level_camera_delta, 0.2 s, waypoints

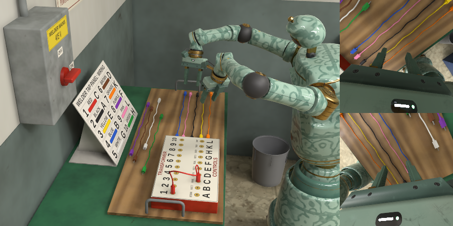R 112 861 1875, -12 95 -30, -89 3 46, 52. L 176 860 1704, -25 93 25, 85 8 53, 52. Base. Camera 993, 0 48 88, 100 -1 0

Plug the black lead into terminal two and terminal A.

R504506512514496491500 L488506482483506491500 B500500500
